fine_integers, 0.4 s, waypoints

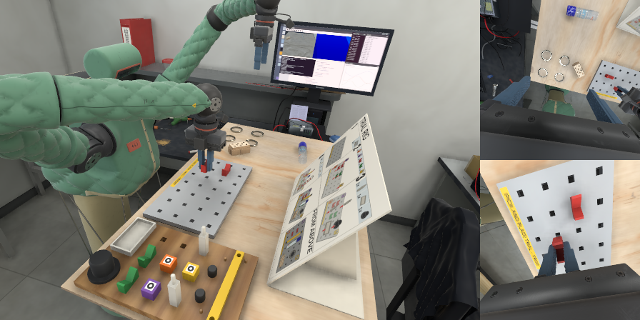R 559 -234 1145, 0 -1 -100, 100 -6 0, 15. L 633 111 1401, 0 0 -100, 0 -100 0, 110. Base. Camera 817 -861 1581, -20 83 -52, 96 27 6
55871,-23402,114513,22780,21539,-159,1518,63299,11089,140121,-31394,-20,42,11000,0,0,0

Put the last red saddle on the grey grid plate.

55829,-17436,113262,22841,21621,-31,722,63265,11196,140125,-31394,-19,34,11000,1,0,3
